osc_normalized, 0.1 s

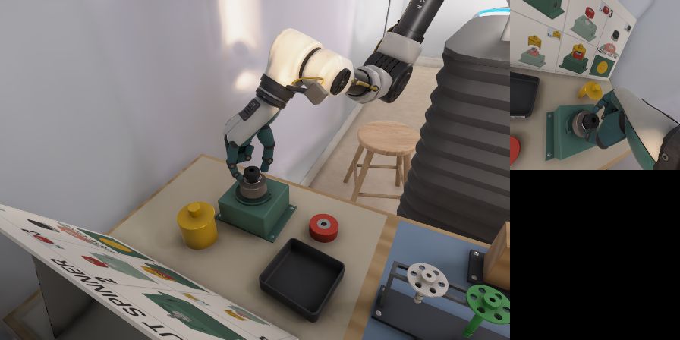R 528 -342 120, 1 2 -100, 89 -45 0, 23, tips 15 21 124, 15 73 125, 7 43 74, -10 40 66, -21 40 58. Base. Camera 861 -9 486, -57 -55 -61, -65 76 -8

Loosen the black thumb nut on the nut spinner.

[-0.004, -0.002, 0.001, 0.003, -0.003, -0.330, 0.53, 0.000, 0.000, 0.000, 0.000, 0.000, 0.000, 0.000, 0.000, 0.000, 0.000, 0.000, 0.000, 0.000, 0.000, 0.000, 0.000, 0.000, 0.000]
